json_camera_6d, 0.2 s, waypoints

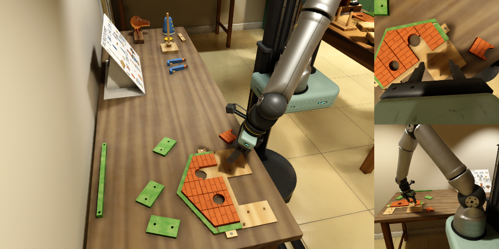R 149 92 861, -35 64 68, 34 -59 73, 62. Base. Camera 690, 0 -77 -63
{"arm": {"position": [0.149, 0.092, 0.861], "rotation": [-0.874, -0.486, 0.009, 0.337, -0.592, 0.733], "gripper": 0.062}, "base": [0.000, 0.000, 0.000]}

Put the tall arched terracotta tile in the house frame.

{"arm": {"position": [0.151, 0.057, 0.904], "rotation": [-0.818, -0.515, 0.255, 0.540, -0.537, 0.648], "gripper": 0.062}, "base": [-0.001, 0.000, 0.000]}
